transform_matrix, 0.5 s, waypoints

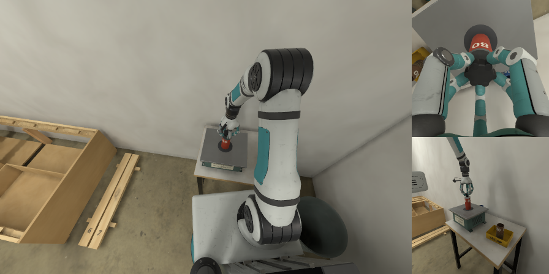R 555 -2 302, -1 0 -100, 100 -8 -1, 41, tips 0 -29 147, 28 -10 146, 17 24 146, -16 22 146, -26 -7 146. Base. Camera 14 180 1061, 57 -5 -82, -9 -100 0
matrix: 0.082 0.997 -0.006 0.555 0.997 -0.082 0.001 -0.002 0.001 -0.006 -1.000 0.302; gripper: 0.041; thumb: 0.000 -0.029 0.147; index: 0.028 -0.010 0.146; middle: 0.017 0.024 0.146; ring: -0.016 0.022 0.146; little: -0.026 -0.007 0.146
base: 0.000 0.000 0.000

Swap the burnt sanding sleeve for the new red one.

matrix: 0.894 0.449 -0.003 0.555 0.449 -0.894 -0.002 -0.003 -0.004 0.001 -1.000 0.303; gripper: 0.026; thumb: 0.000 -0.014 0.141; index: 0.010 -0.003 0.137; middle: 0.008 0.007 0.138; ring: -0.006 0.009 0.139; little: -0.011 -0.005 0.139
